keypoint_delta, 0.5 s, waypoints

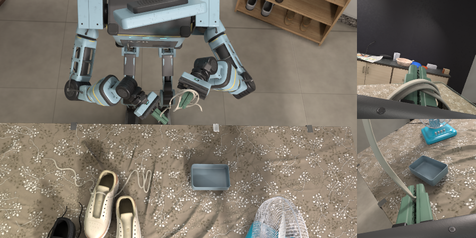R 56 1452 698, 77 41 -48, -55 6 -83, 3. L 109 1186 636, -43 -16 -89, -90 0 44, 2. Camera 1694, 7 90 44, 100 -8 0

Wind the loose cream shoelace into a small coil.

R520581494486493473486508492 L472490509503499497512499495
